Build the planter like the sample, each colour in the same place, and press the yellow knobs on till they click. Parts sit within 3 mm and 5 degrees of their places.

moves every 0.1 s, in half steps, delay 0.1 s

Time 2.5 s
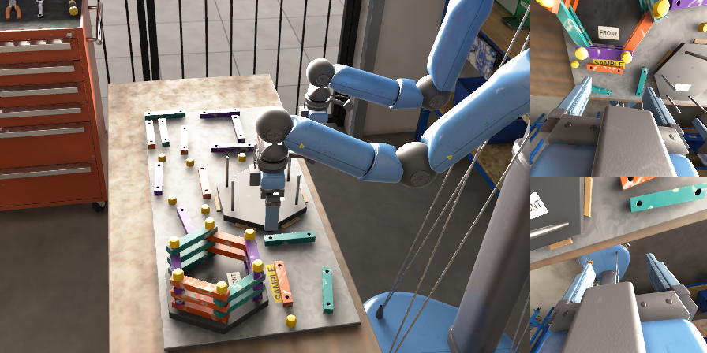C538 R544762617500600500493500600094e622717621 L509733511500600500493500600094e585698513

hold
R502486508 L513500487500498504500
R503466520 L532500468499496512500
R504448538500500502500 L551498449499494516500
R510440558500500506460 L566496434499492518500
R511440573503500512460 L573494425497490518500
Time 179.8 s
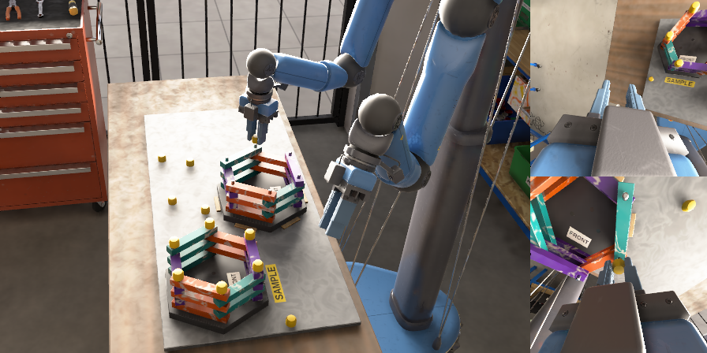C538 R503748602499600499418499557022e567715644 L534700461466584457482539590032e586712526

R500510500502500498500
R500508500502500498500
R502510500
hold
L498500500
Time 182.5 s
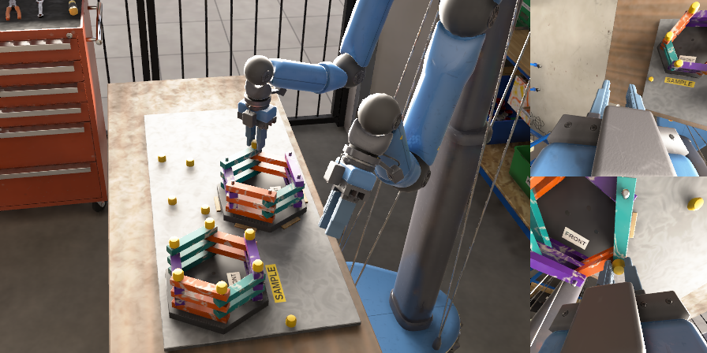C538 R502752602500600500418500557030e567715644 L534699461466584457482539590032e586712525

hold
R500496502
R500476502497500506500
R496454501494500509500
R470446509492504511500
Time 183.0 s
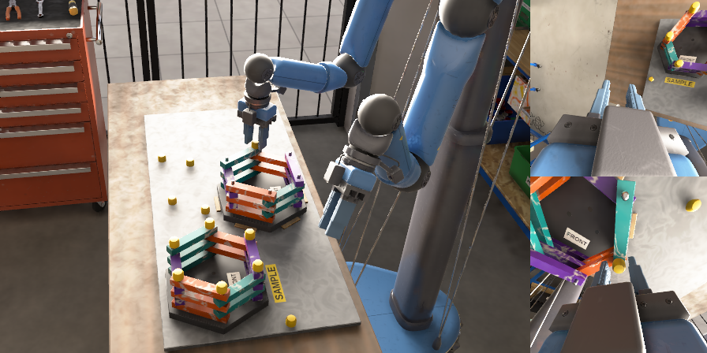C538 R502749602497600498418499557035e567715645 L534700461466584457482539590032e586712525

R436448517492508511500
R414460523495510505500
R404474525498510500500
R402484525499510496500
R402488525499510494500
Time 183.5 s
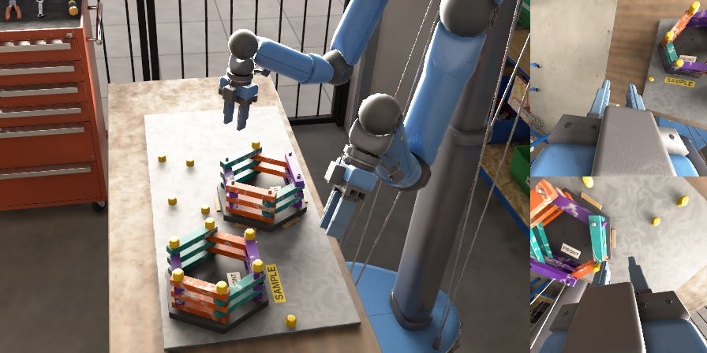C538 R482738607492599494423498563035e551709642 L534699461466584457482539590032e586712525

R402490527498510498500
R402492527497512504500
R402494527495512505500
R400498526495510507500
R400502526495510507500
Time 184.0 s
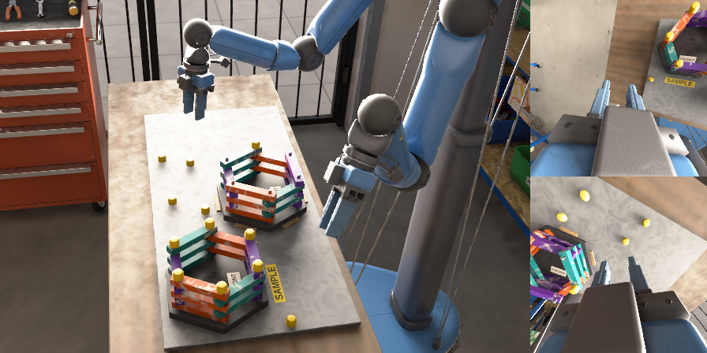C538 R454736615492599491430501571035e531697642 L534699461466584457482539590032e585712526

R404506523495510507500
R425512519497510506500
R451518511499506504500
R477512506499502504500
hold
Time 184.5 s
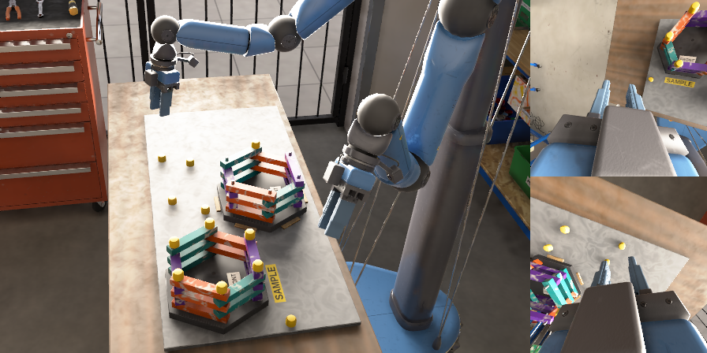C538 R434739620488599489435500576035e519686643 L534700461466584457482539590032e585712526

hold
hold
L500500500
R500508500e502508500 L500508500e500508500
R500522500e500522500 L500520500e500520500
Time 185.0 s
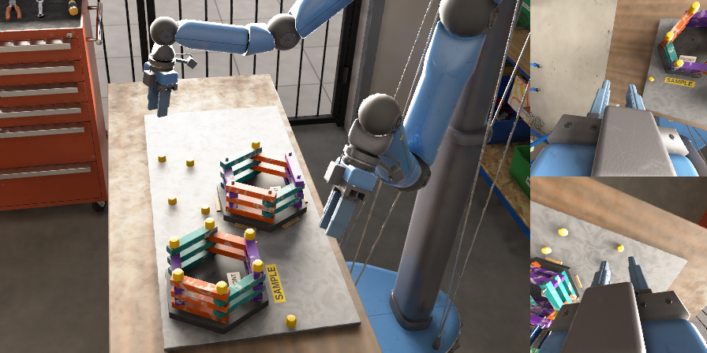C538 R434739620487598489435500576035e519687643 L534700461466584457482539590032e586713526

R500536500e500534500 L500534500e500534500
R500544500e500542500 L500544500e504542503
R500550500e502544500 L500552500e505546507
R502548500e502542500 L500548500e503544505
R502542500e500540500 L502542500e502540502
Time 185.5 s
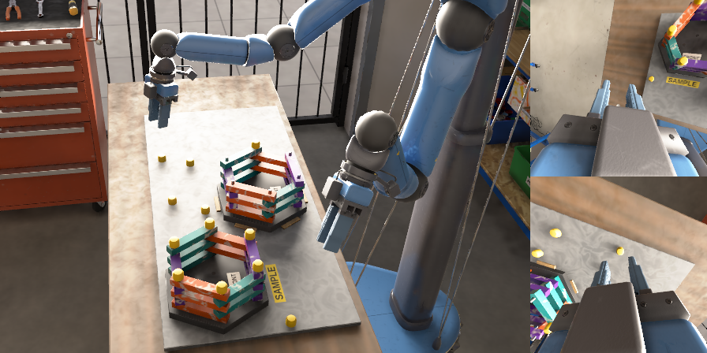C538 R434751620487599489435500576035e520698643 L534712461466584457482539590032e586724527

R500536500e500538500 L502538500e500538500
R500536500e500540500 L500536500e498538500
R500538500e500540500 L500538500e498540500
R500538500e500540500 L500538500e498540500
R500538500e500540500 L500538500e500540500
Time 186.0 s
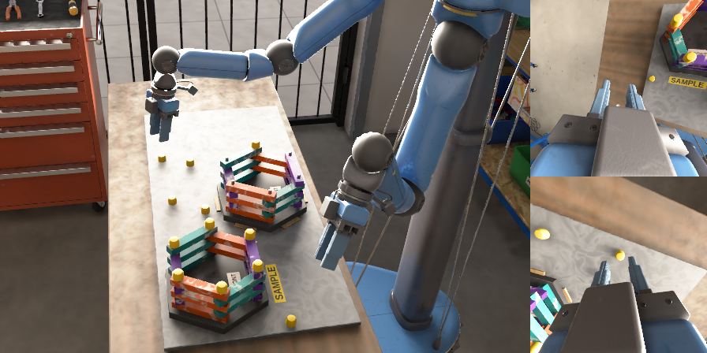C538 R434762620487598489435500576035e520709643 L534723461466584457482539590032e586735527

R500536500e500540500 L500536502e498538498
R500528500e500540500 L502528502e495536493
R500512500e500526500 L502512500e493522493
hold
hold
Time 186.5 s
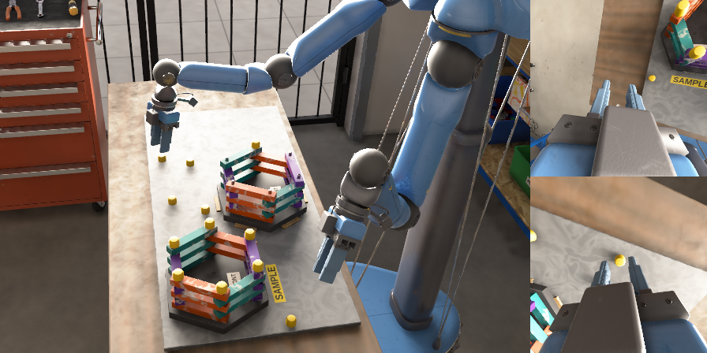C538 R434769620487598489435500576035e519717643 L534729461466584457482539590032e585742525

hold
hold
R502526500
R500550500
R500550502
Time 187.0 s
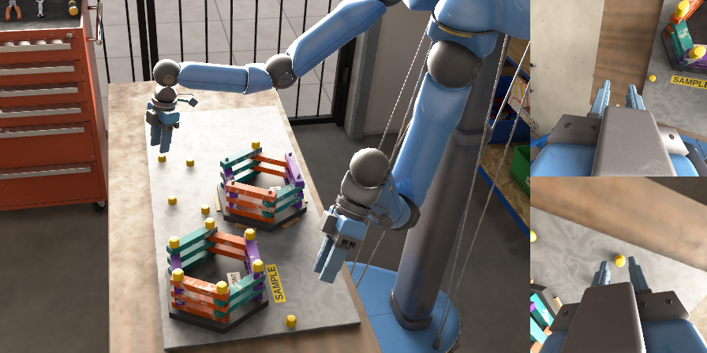C538 R434773620487599489435500576035e520717643 L534729461466584457482539590032e585742525

R500536502
R502520500
R502506500
R500500500
R500500500500500500465
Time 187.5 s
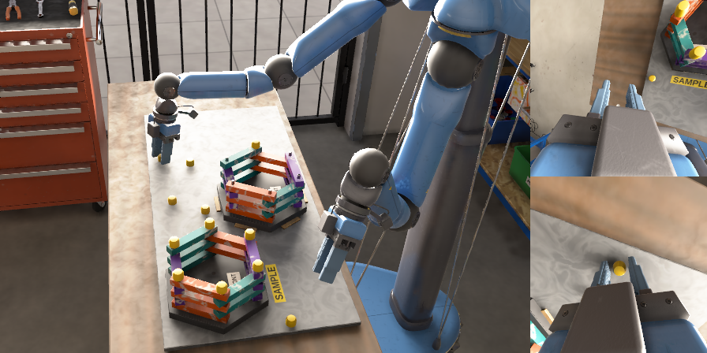C538 R434780620487598489435500576035e519717643 L534729461466584457482539590032e585742525

hold
hold
L500500500
hold
hold
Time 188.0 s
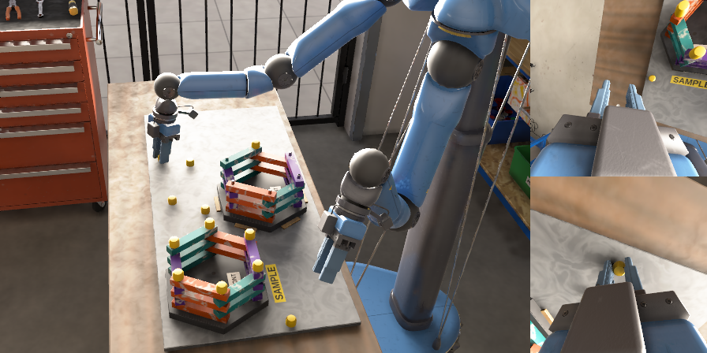C538 R434780620487598489435500576023e519717643 L534730461466584457482539590032e585742525

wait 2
R507478493500504500500
R515456484500508500500
R531446465500514500500
R546446449500520500500
R556452439500522500500
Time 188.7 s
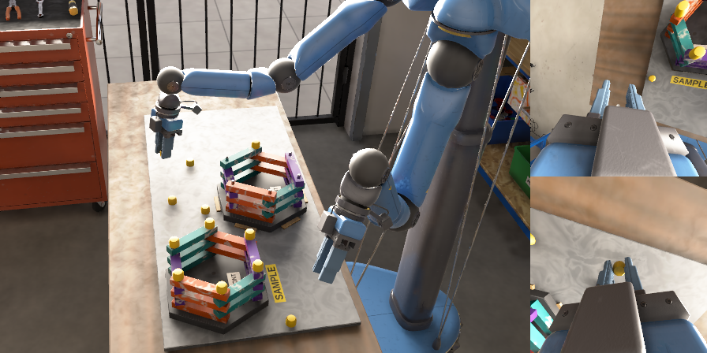C538 R439770614486598490442500581023e525722640 L534730461466584457482539590032e585742525

R559456435500524500500
R559458435500524498500
R559460435500524498500
R559464435500526500500
R559464433500526500500
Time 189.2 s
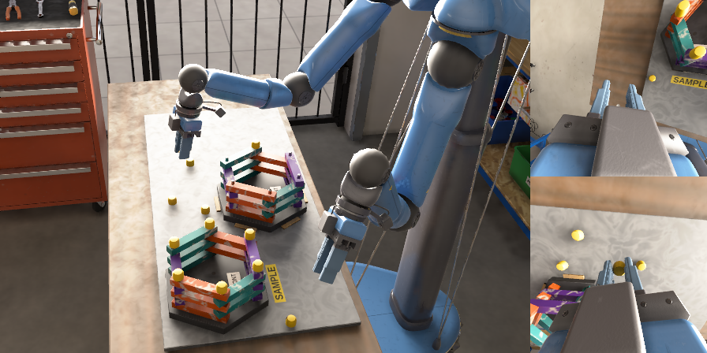C538 R455758597483598494462499592023e534727632 L534730461466584457482539590032e585742525

R561464432500526498500
R561468432498526500500
R561470432498526502500
R561472434495524503500
R561474434491526506500
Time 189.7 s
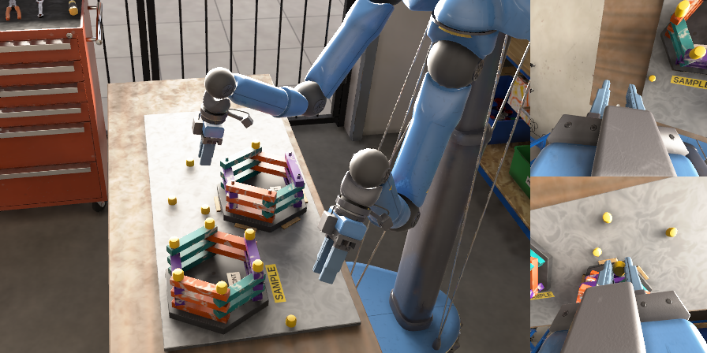C538 R472749578481598497486500599023e541727622 L534730461466584457482539590032e585742525

R560478436488526508500
R553486445491522506500
R541496455493516503500
R525508472498510498500
R513514486503506494500
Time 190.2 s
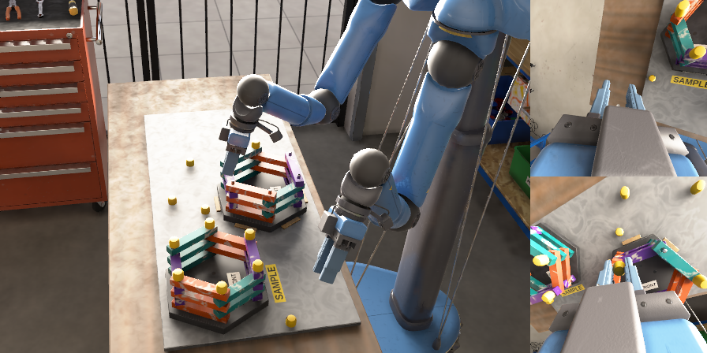C538 R486746563475597494506508599023e548729616 L534730461466584457482539590032e586742525

R503510494
hold
hold
hold
hold
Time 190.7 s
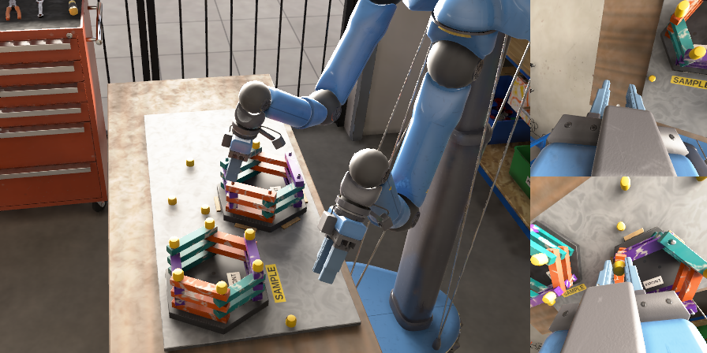C538 R487747562477597496508506599023e548728616 L534730461466584457482539590032e585742525

R500504500502500498500
R500508500
R500510500503500496500
R500510502505500497500
R500510502505500497500
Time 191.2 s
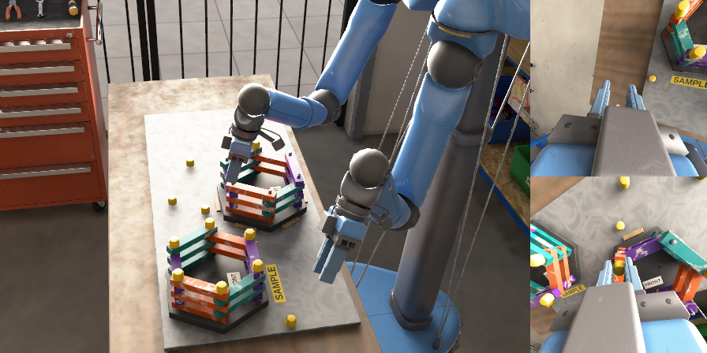C538 R487749562479598498508504600023e547728615 L534730461466584457482539590032e586742525

R502510500503500496500
R500506500
hold
hold
hold
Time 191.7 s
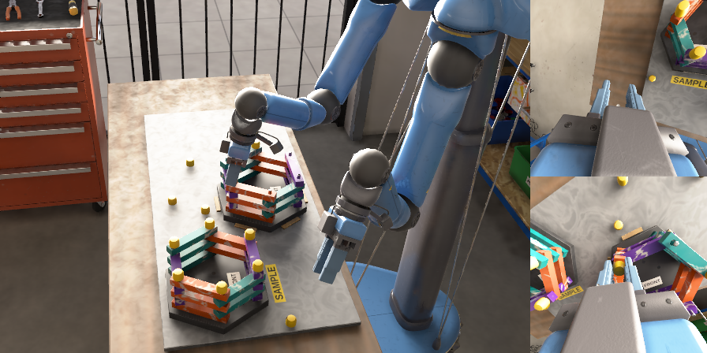C538 R487751562481598500508502600023e547727615 L534730461466584457482539590032e586742525

R500508500502500498500
R500516500505500497500
R500520500
R500526500
R500528500
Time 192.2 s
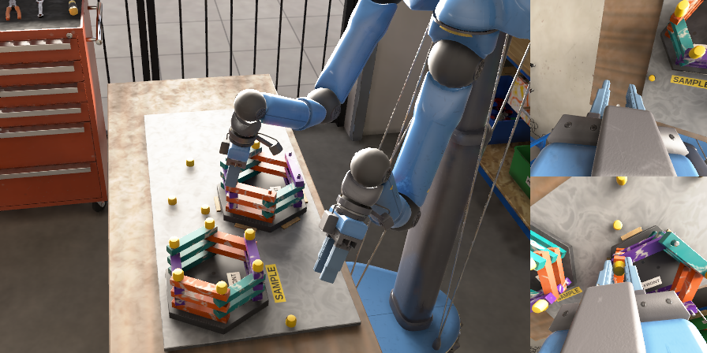C538 R487752562481598501509500600023e547726614 L534729461466584457482539590032e586742526

R500524500
R500514500
R500504500
R502498500
R502494500498500500500
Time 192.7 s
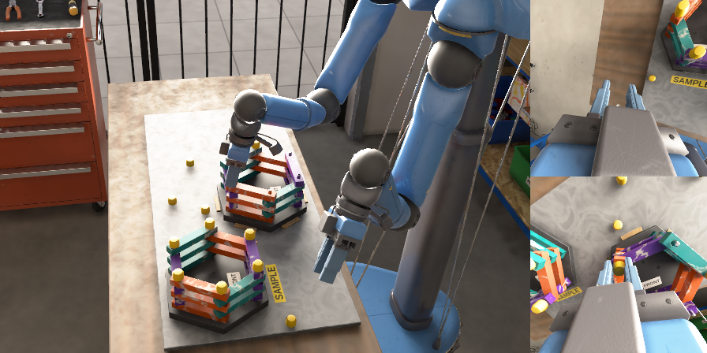C538 R487752562482598501508500600023e547727614 L534730461466584457482539590032e585742525

R502494500498500502500
hold
hold
R500498500500500500500
R500500500500500500512
hold
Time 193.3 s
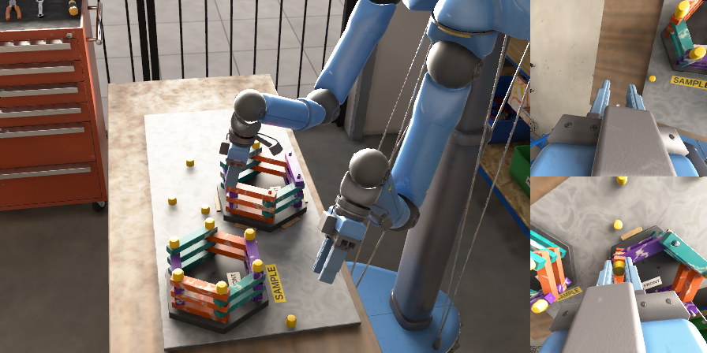C538 R487752562482598501508500600023e547727614 L534729461466584457482539590032e585742525

hold
hold
R502498500
R502482500493500505500
R498464502488498510500
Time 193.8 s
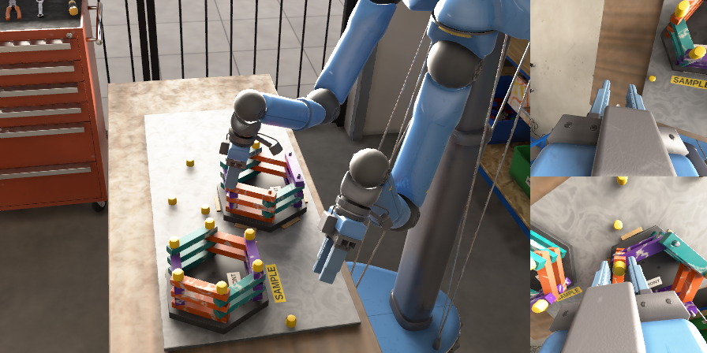C538 R487751561481598500508501600035e547727615 L534730461466584457482539590032e586742525

R478460508492492509500
R457468513499484504500
R445492514507480495500
R436518517512478488500
R427536519510474492500
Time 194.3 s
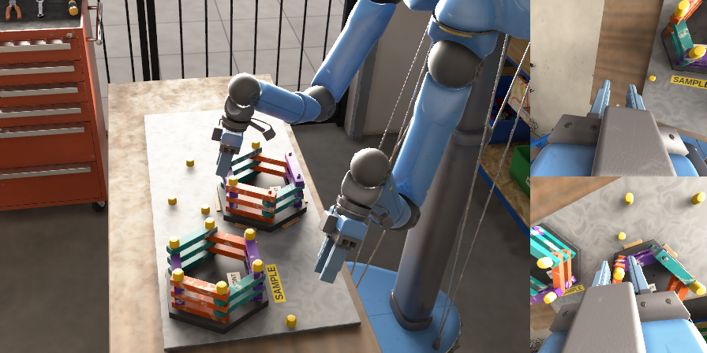C538 R477745564480598496496503600035e539722615 L534729461466584457482539590032e586742525

R421546522505470497500
R420550524500470500500
R422552524498470502500
R427558523500472502500
R434558518500476502500
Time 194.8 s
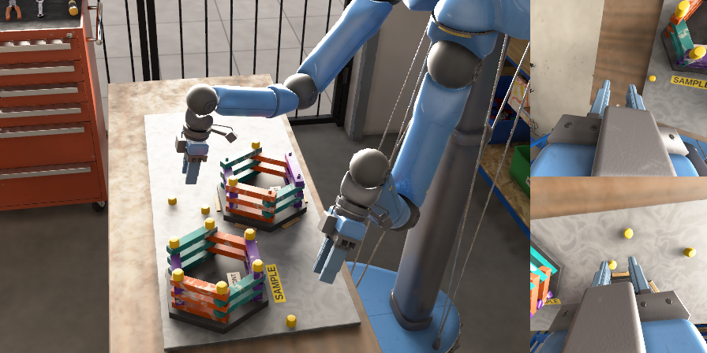C538 R455759570484599495468500595035e528715618 L534729461466584457482539590032e586742525

R451550513500482502500
R470538507500488502500
R487520502
hold
hold
